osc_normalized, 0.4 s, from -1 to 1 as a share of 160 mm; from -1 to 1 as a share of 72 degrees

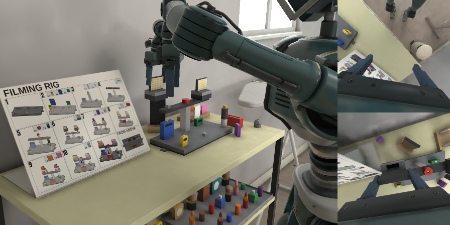R 537 -420 254, 10 -7 -99, -56 -83 0, 75. L 416 -12 323, 0 0 -100, 0 100 0, 110. Base. Camera 296 927 534, 13 -95 -29, -99 -14 1

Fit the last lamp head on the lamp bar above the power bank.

[-0.258, 0.072, -0.059, 0.003, 0.004, 0.022, -0.25, 0.000, 0.000, 0.000, 0.000, 0.000, 0.000, -1.00, 0.000, 0.000, 0.000]
